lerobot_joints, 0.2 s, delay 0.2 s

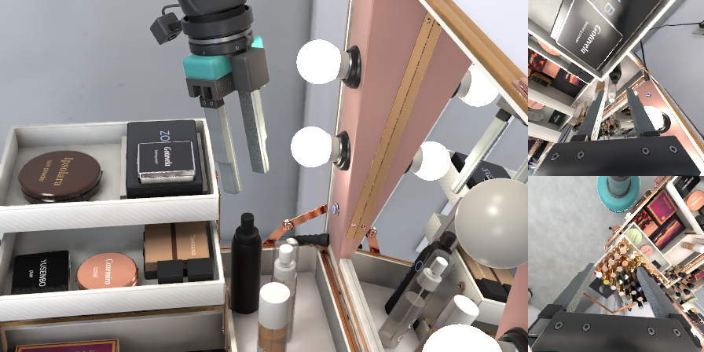R joints 107 15 -86 86 -74 99 -107, 401 15 1148, 0 0 -100, 0 100 0, 80. L joints 37 113 -55 122 92 -54 24, 279 430 1004, 24 2 -97, -14 99 -1, 39. Torso joints 299. Camera 716 -23 1432, -55 61 -57, 72 69 4
{"right_j1.pos": 106.6, "right_j2.pos": 15.3, "right_j3.pos": -85.8, "right_j4.pos": 86.1, "right_j5.pos": -74.5, "right_j6.pos": 99.5, "right_j7.pos": -107.4, "right_grip.pos": 100, "left_j1.pos": 37.2, "left_j2.pos": 113.3, "left_j3.pos": -55.3, "left_j4.pos": 122.3, "left_j5.pos": 92.5, "left_j6.pos": -54.4, "left_j7.pos": 24.1, "left_grip.pos": 49, "t1.pos": 298.8}

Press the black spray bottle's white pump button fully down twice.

{"right_j1.pos": 106.6, "right_j2.pos": 15.3, "right_j3.pos": -85.8, "right_j4.pos": 86.1, "right_j5.pos": -74.5, "right_j6.pos": 99.5, "right_j7.pos": -107.4, "right_grip.pos": 100, "left_j1.pos": 42.2, "left_j2.pos": 119.7, "left_j3.pos": -50.1, "left_j4.pos": 124.0, "left_j5.pos": 101.9, "left_j6.pos": -61.9, "left_j7.pos": 19.7, "left_grip.pos": 100, "t1.pos": 298.5}
